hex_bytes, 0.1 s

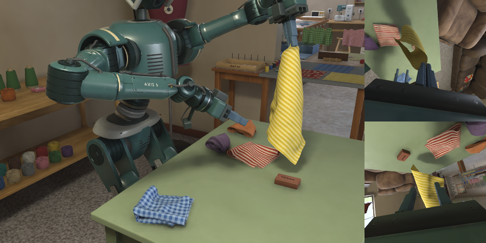R 160 358 971, 80 52 30, -35 -1 94, 47. L 318 150 1033, 15 93 -34, 48 -37 -80, 2. Base. Camera 1362, -1 35 94, 100 2 0

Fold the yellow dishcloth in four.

7EB81782D8AF7ED867933817849814800841754FFC800800800
